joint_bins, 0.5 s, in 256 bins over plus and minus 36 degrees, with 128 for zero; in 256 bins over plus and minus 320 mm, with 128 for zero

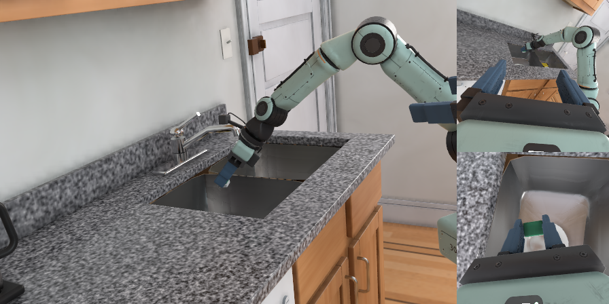R joints -7 26 -47 93 43 14 136, 483 -498 238, 58 -29 -76, -45 -89 0, 35. L joints -13 -25 -15 128 61 64 86, 257 91 512, 33 -93 -16, -91 -36 22, 94. Torso joints 321. Camera 759 786 702, -22 -93 -29, -96 26 -11

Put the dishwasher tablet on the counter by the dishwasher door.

74 95 121 167 96 127 116 0 128 128 128 128 128 128 128 255 128
